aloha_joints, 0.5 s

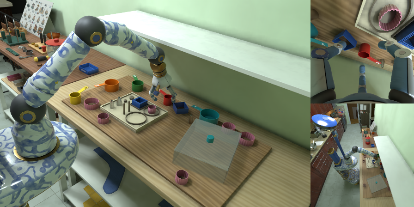R joints 28 36 20 89 -8 35 -94, 652 -120 957, 39 2 -92, 6 100 5, 87, tips 0 -52 147, 44 26 147, -44 26 147. Torso joints 517. Base. Camera -218 -804 1585, 65 55 -52, 68 -73 6
[0.493, 0.623, 0.349, 1.550, -0.143, 0.616, -1.641, 0.61, 0.000, -0.052, 0.147, 0.044, 0.026, 0.147, -0.044, 0.026, 0.147, 0.517, 0.000, 0.000, 0.000]

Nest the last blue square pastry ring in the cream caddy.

[0.527, 0.806, 0.354, 1.291, -0.165, 0.649, -1.736, 0.61, 0.000, -0.052, 0.147, 0.044, 0.026, 0.147, -0.044, 0.026, 0.147, 0.517, 0.000, 0.000, 0.000]
